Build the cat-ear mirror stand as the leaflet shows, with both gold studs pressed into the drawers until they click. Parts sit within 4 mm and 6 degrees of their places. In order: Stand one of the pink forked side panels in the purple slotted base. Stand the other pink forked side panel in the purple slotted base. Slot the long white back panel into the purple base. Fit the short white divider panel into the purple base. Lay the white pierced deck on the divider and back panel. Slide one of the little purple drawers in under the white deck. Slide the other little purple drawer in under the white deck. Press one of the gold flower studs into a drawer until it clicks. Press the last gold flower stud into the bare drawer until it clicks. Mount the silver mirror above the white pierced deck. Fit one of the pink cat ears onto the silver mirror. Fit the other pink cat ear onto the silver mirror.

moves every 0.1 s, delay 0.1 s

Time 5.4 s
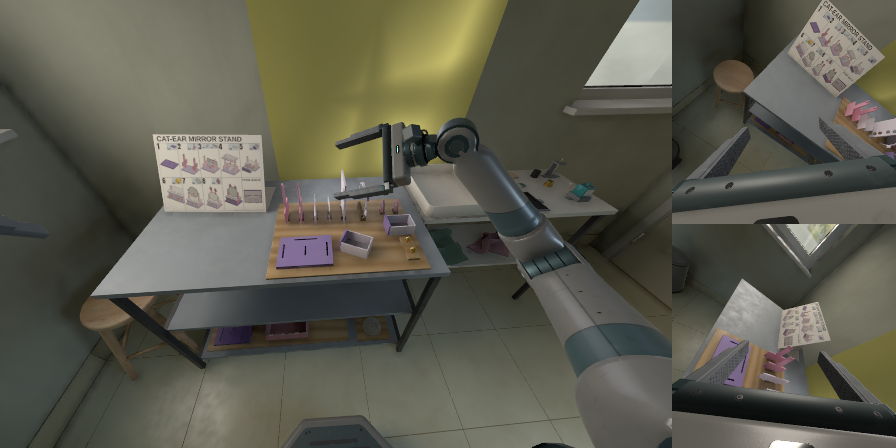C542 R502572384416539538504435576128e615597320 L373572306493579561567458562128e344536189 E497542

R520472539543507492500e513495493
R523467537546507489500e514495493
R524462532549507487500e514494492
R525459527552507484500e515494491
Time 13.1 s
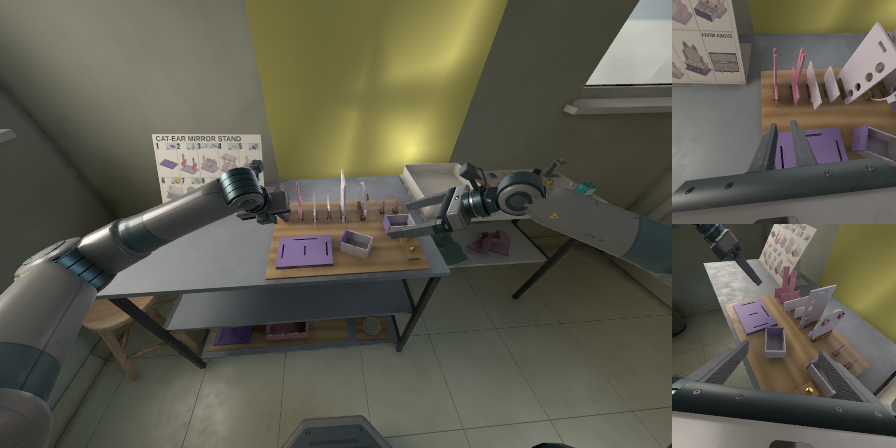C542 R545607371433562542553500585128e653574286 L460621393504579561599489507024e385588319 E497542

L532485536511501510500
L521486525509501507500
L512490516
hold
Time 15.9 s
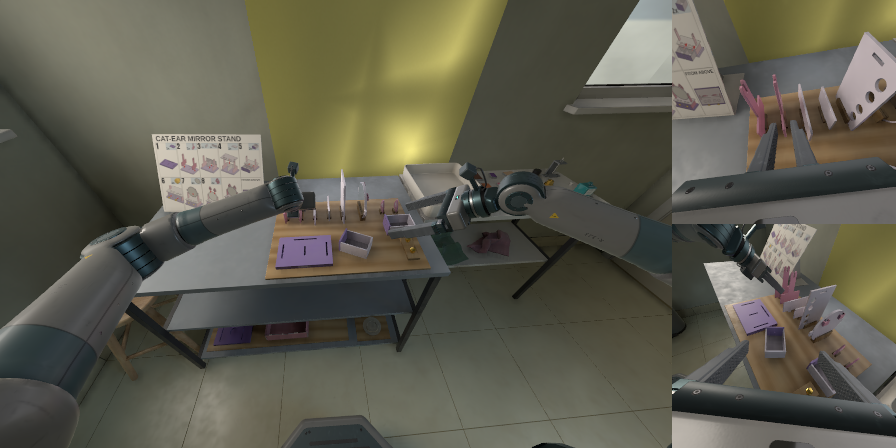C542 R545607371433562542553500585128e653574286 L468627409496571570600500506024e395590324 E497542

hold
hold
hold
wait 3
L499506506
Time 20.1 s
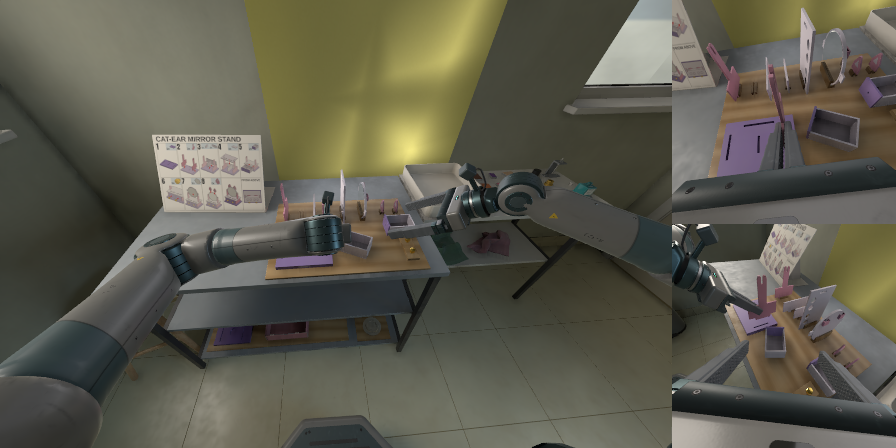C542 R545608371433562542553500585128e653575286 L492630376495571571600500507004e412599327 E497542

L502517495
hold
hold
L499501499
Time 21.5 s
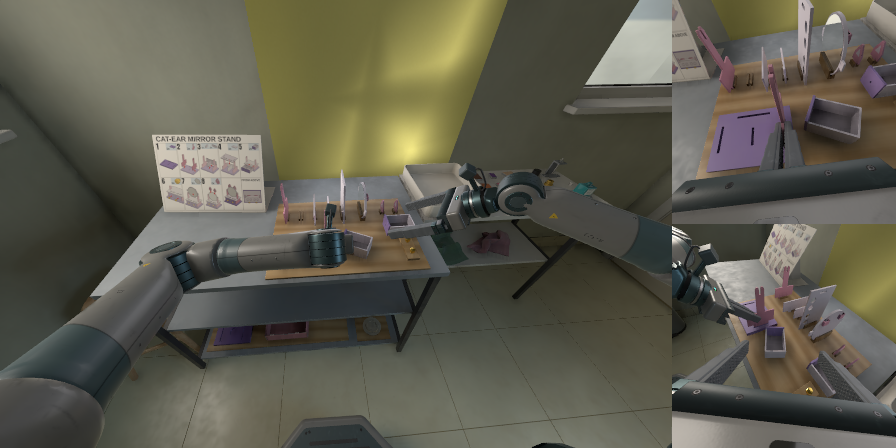C542 R545608371433562542553500585128e653574286 L493635375495571570600500507004e413602326 E497542

L499505499
L499506499
L499506499
L500507499
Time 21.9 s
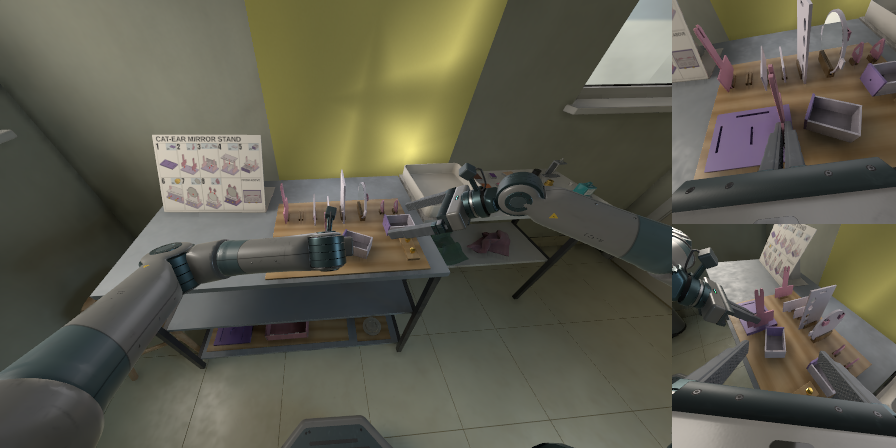C542 R545608371433562542553500585128e653574286 L493637375495570571600500506004e412603325 E497542

L499505499
L499503499
L499501499
hold
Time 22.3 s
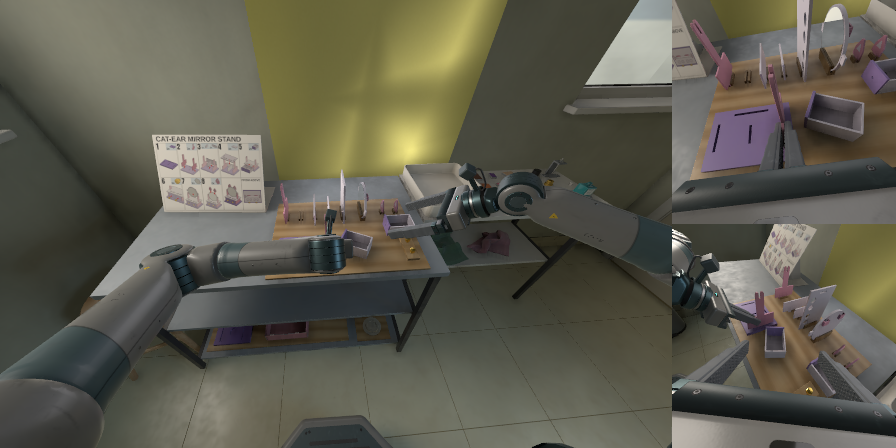C542 R545608371433562542553500585128e653574286 L493639375496570571600500506004e412604325 E497542

hold
L499499499500500500520
hold
hold
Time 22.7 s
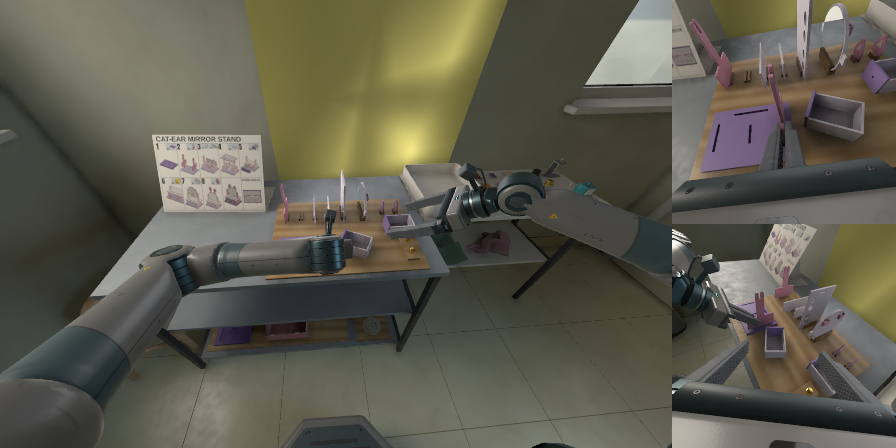C542 R545608371433562542553500585128e653574286 L493639375496570571600500506024e412604325 E497542

hold
L500499499
hold
hold
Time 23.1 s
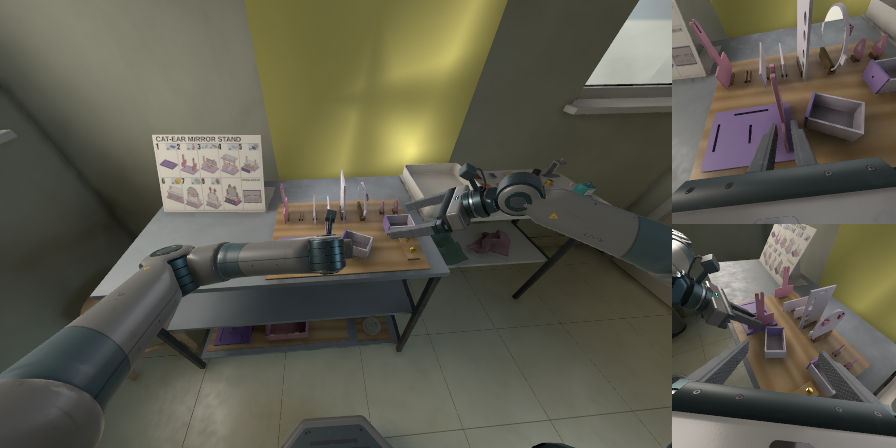C542 R545608371433562542553500585128e653574286 L493639375495570571600500506024e412604325 E497542

hold
hold
L499487493
L500474486
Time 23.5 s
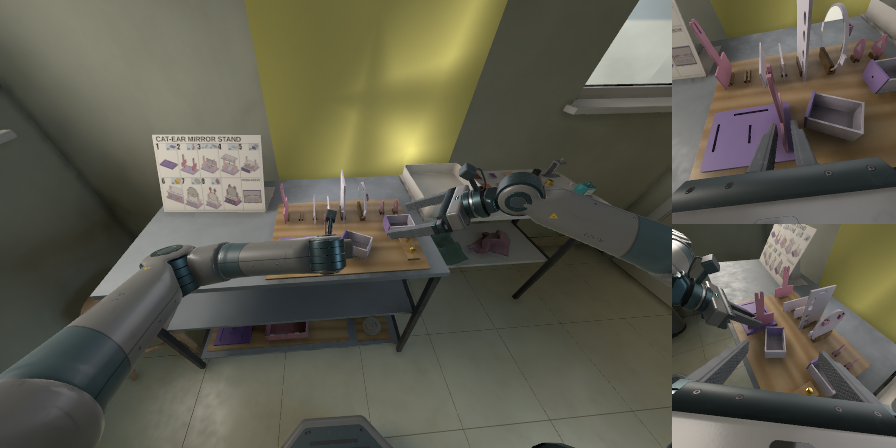C542 R545608371433562542553500585128e653574286 L493639375495570571600500506024e412604325 E497542

L501457477
L499448473e506464517
L485448478e489445518
L467456489e467431513
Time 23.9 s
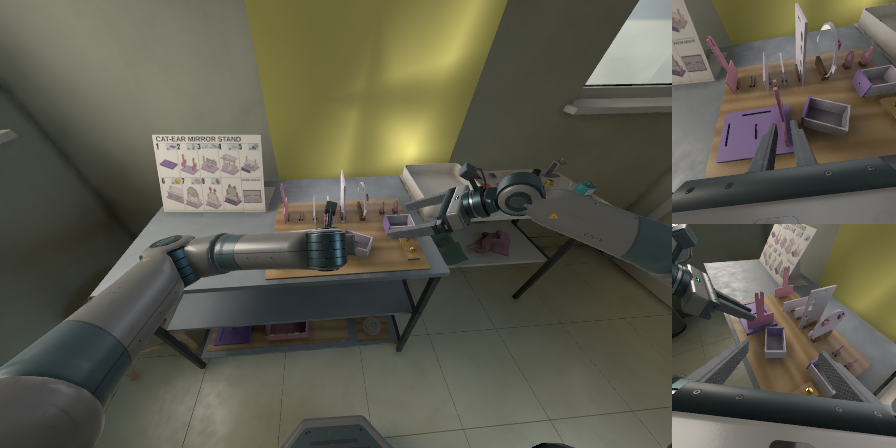C542 R545608371433562542553500585128e653575286 L493624367496570571600500506024e413594329 E497542

L450472507499499500500e446429502
L440487522e435445489
L440500536
L444507545
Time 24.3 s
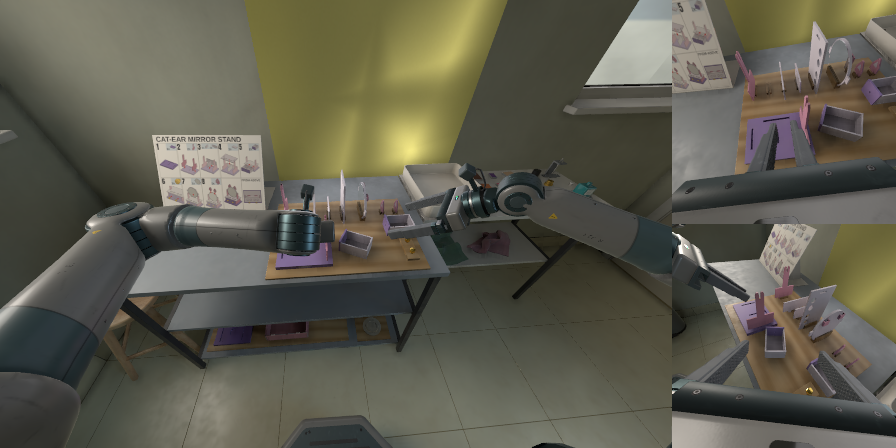C542 R545608371433562542553500585128e653575286 L477618372495570571600500506024e395576328 E497542

L451512553
L457515558e470507481
L462517561
L465517560
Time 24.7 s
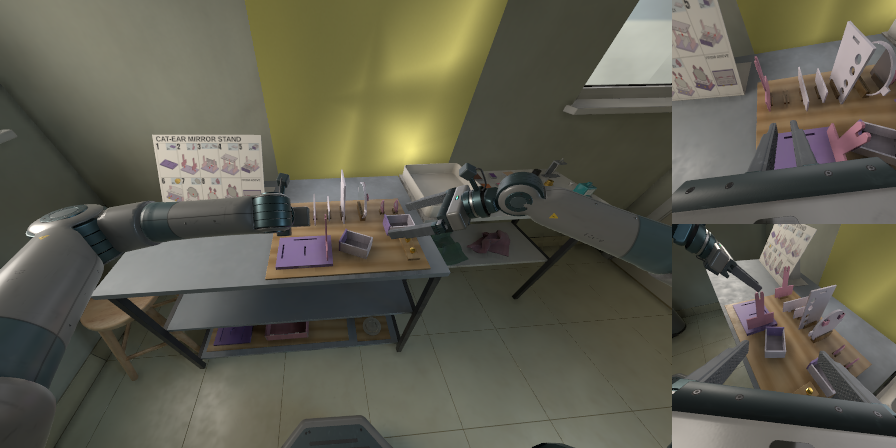C542 R545608371433562542553500585128e653574286 L463623390495571570600500507024e384576322 E497542

L470515553
L475512543
L482508530
L489505520
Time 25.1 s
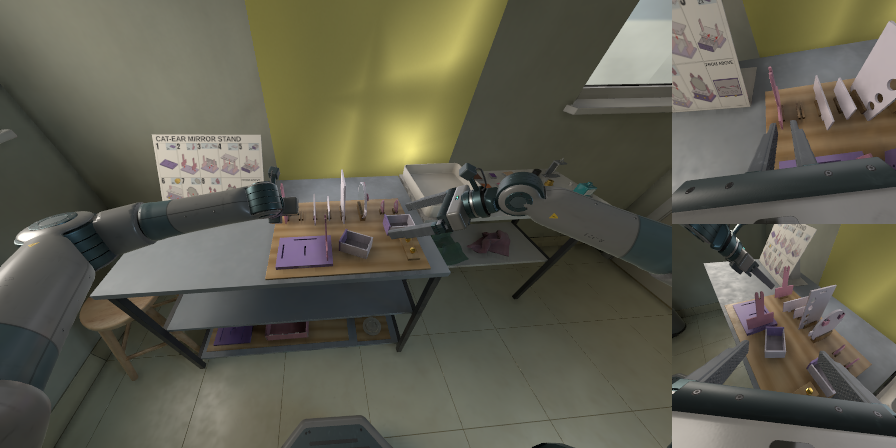C542 R545608371433562542553500585128e653574286 L455627405495571570600500507024e381577320 E497542

hold
hold
L499500501
hold
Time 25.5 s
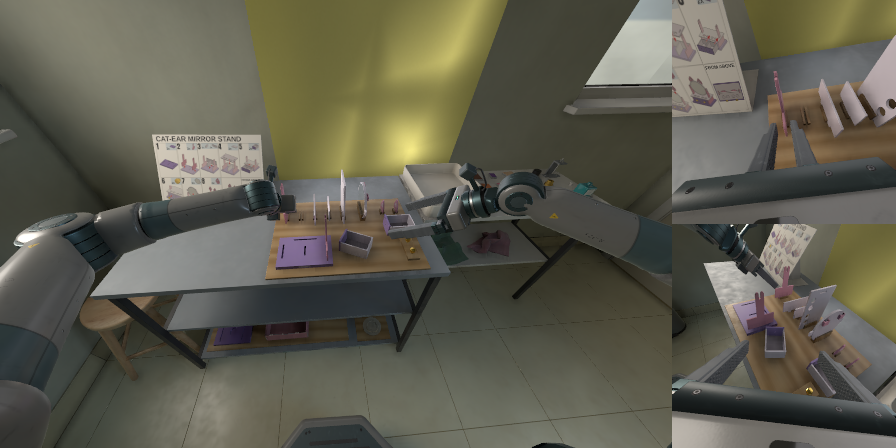C542 R545608371433562542553500585128e653574286 L453628408495571570600500506024e381578320 E497542

hold
L499499499
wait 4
L499505506
L499513513
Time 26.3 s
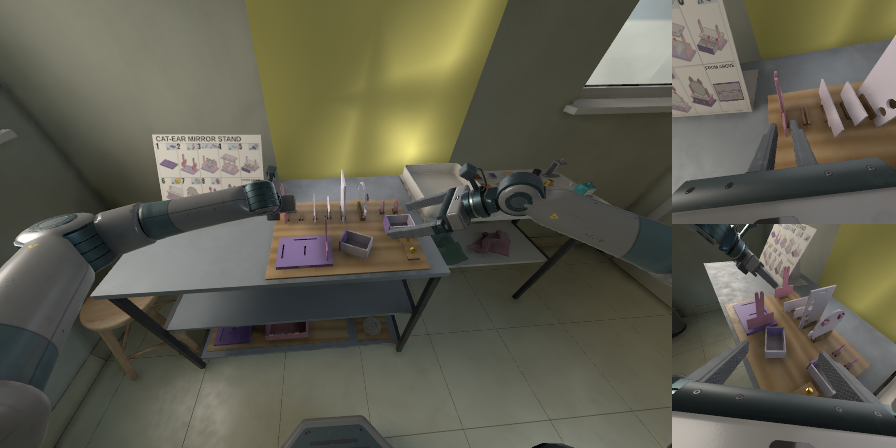C542 R545608371433562542553500585128e653574286 L453628408495571570600500506024e382578320 E497542

L498521520
L498524524
L497523522
L498519519
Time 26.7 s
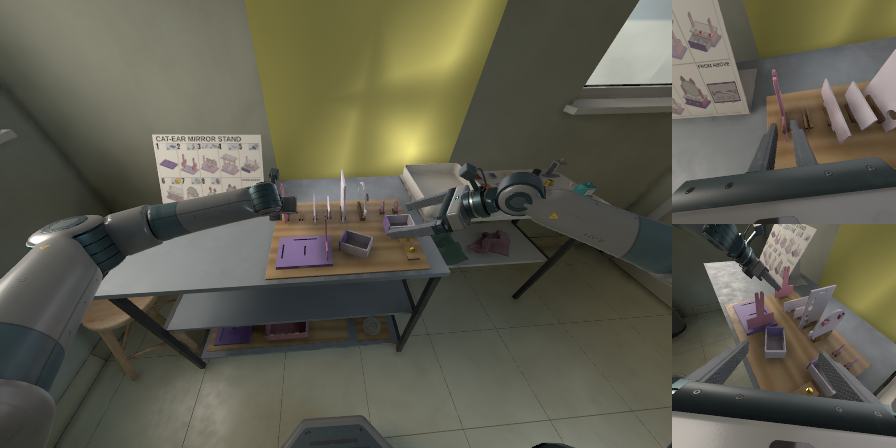C542 R545608371433562542553500585128e653574286 L453635414495571570600500507024e385581322 E497542

L498513513
L498509509501500501500
hold
hold
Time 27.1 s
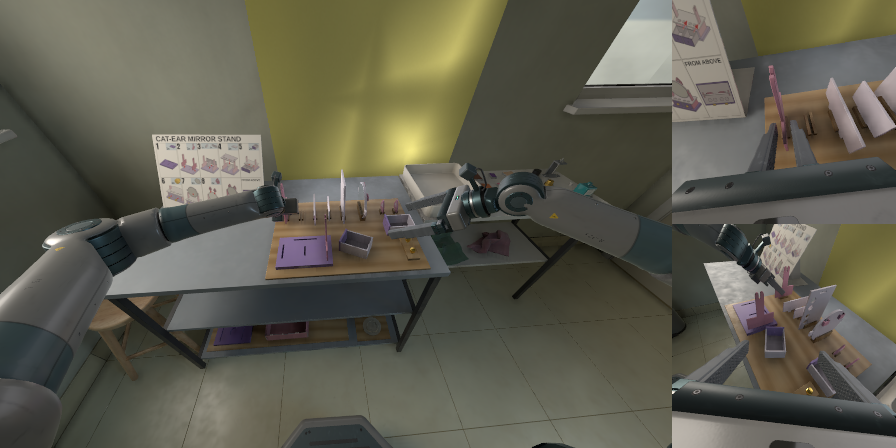C542 R545608371433562542553500585128e653574286 L453639419495571571600500507024e387583322 E497542

hold
hold
L500499499500500500476
hold
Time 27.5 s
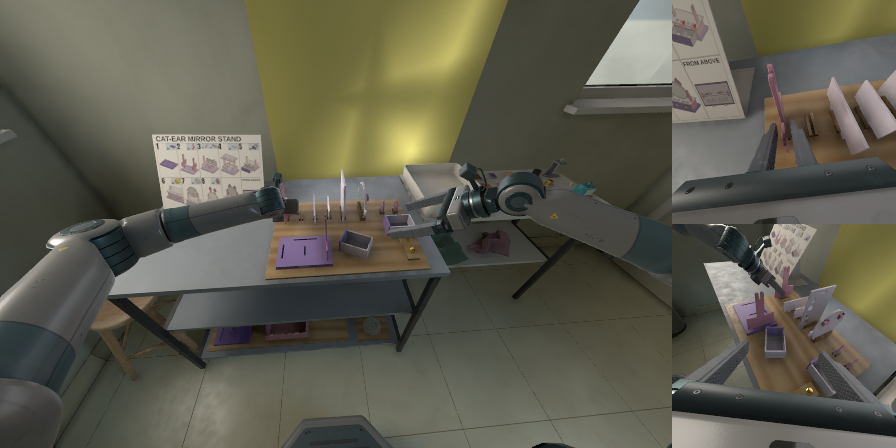C542 R545608371433562542553500585128e653574286 L453640419495570571600501507010e387583322 E497542

hold
L499499499
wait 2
L499487498
L500475495
L501469480
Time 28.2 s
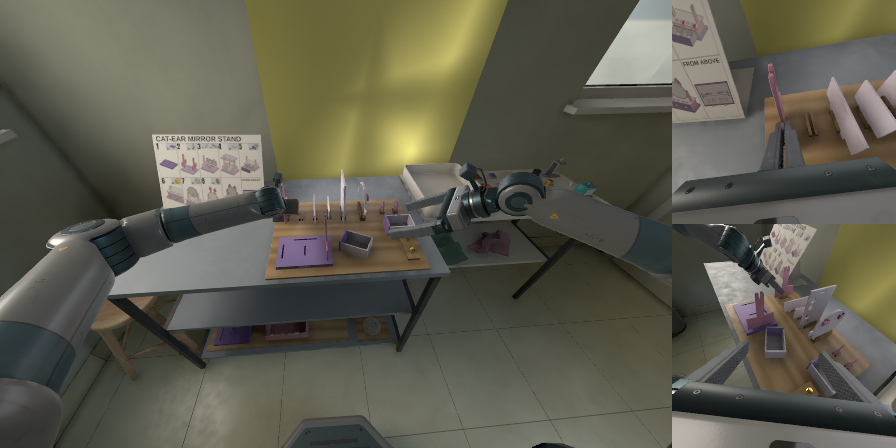C542 R545608371433562542553500585128e653574286 L453638419495570571600501507004e387582322 E497542

L503471462500500499500
L504480445
L504489435
L505496430
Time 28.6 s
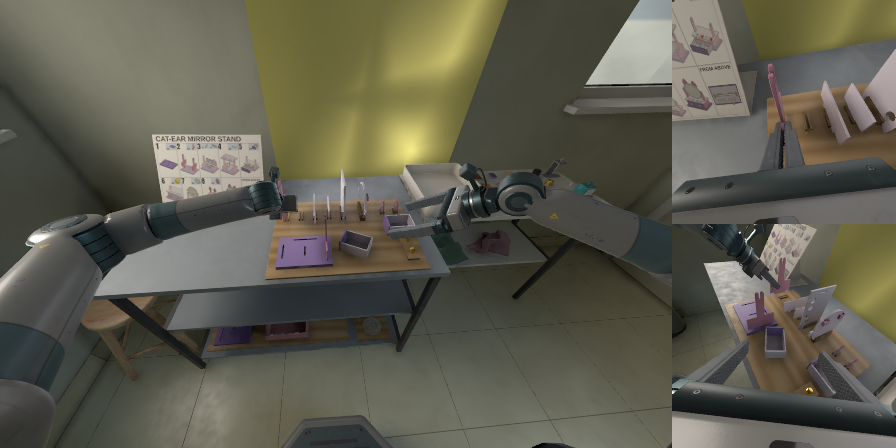C542 R545608371433562542553500585128e653574286 L454630408495570571600500506004e381579320 E497542

L505499429
L505501429
L505503432
L504508443
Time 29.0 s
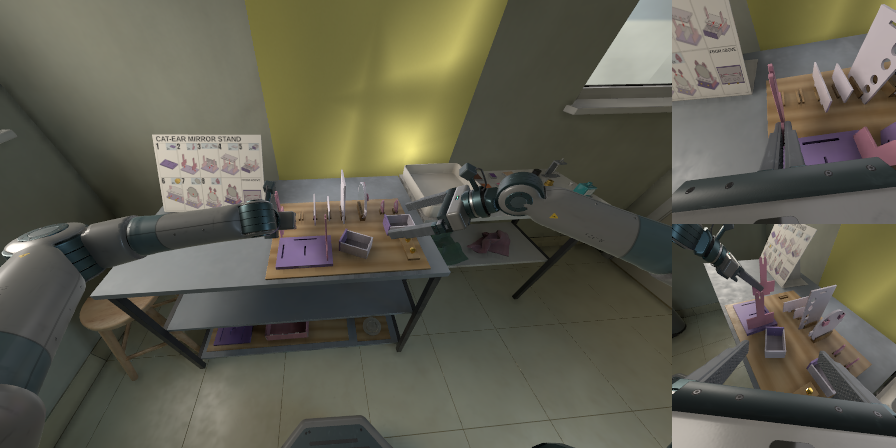C542 R545608371433562542553500585128e653574286 L456629386495570571600500506004e376582316 E497542

L503512456
L502513472
L501512484
L500508493
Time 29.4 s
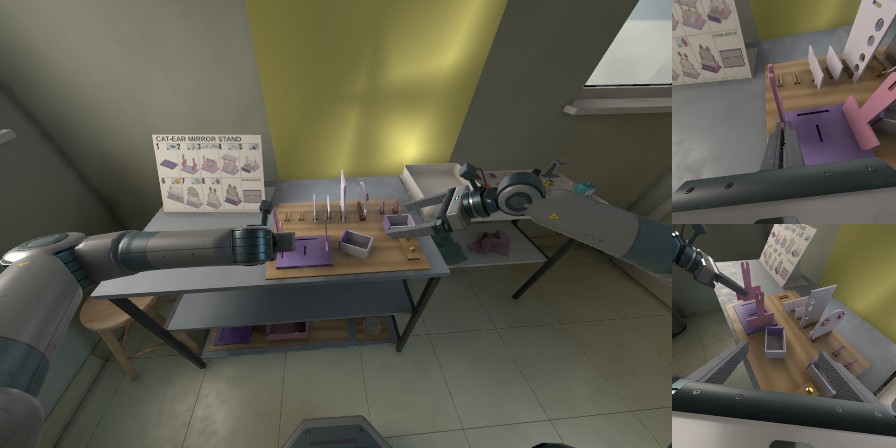C542 R545608371433562542553500585128e653574286 L456633373495570571600500507004e376585314 E497542

L500504497
hold
hold
hold
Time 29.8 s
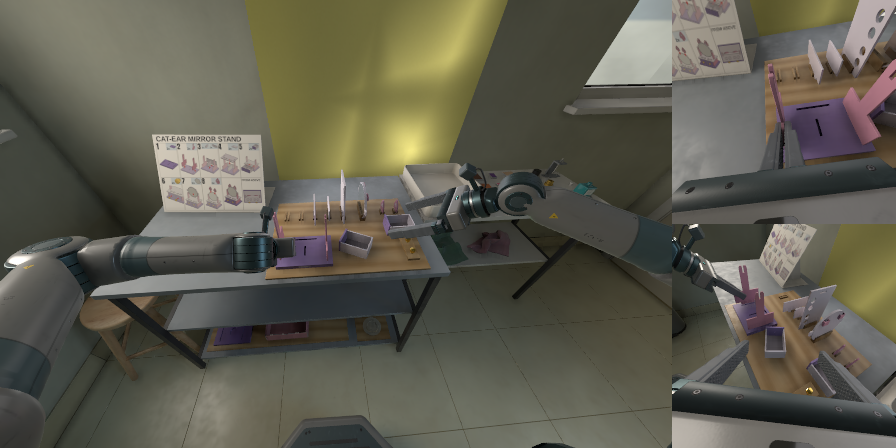C542 R545608371433562542553500585128e653574286 L457635372495571571600500507004e376586314 E497542

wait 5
L499500498
L499501498
L499503498
L499504499
L499505499
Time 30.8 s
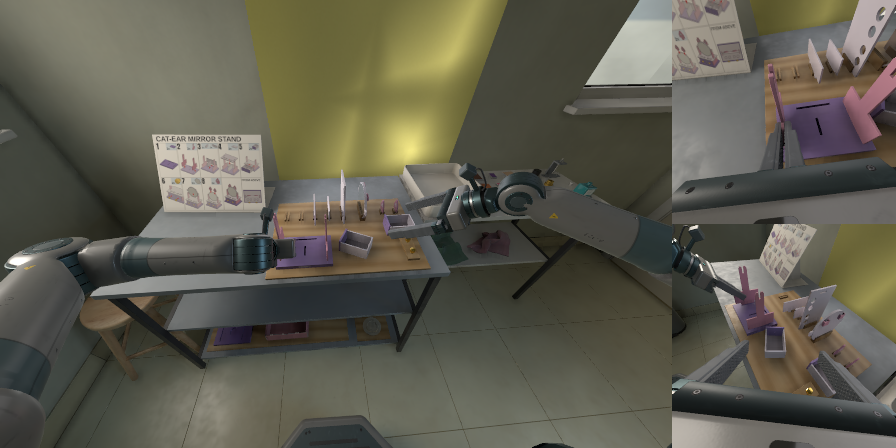C542 R545608371433562542553500585128e653574286 L457635372495571571600500507004e376586314 E497542

L500505499
L500506499
L500505499
L499505499
